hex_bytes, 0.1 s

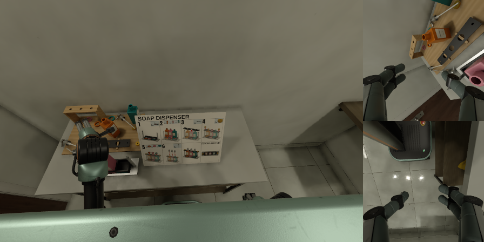R 298 728 21, 0 100 0, -5 0 100, 59, tips 0 -39 145, 12 38 146, -12 38 146. L -384 513 286, -58 59 56, 28 79 -54, 73, tips 0 46 146, 12 -45 146, -12 -45 146. Base. Camera 1580, 0 83 56, 100 0 0

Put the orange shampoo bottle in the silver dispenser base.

80080080080080080085E80080080080080080080080080081C79C82176A7C999269D800800800800800800800800800800800800
